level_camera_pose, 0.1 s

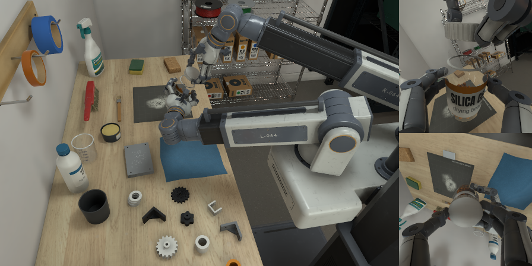R 0 563 868, -43 89 16, 37 34 -86, 52, tips 0 -35 145, 12 33 146, -12 34 146. L -36 635 876, 12 4 99, 89 44 -13, 63, tips 0 41 145, 12 -39 147, -12 -39 146. Camera 817, 3 70 71, 100 -4 0
R500641467457589516537534414052t500500500i500500500m500500500 L491659469512504599589544487063t500500500i500500500m500500500

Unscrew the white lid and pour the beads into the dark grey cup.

R502637466457589516537533414037t500528491i500478494m500478494 L484661468498507600589545498048t500470493i500523496m500523496
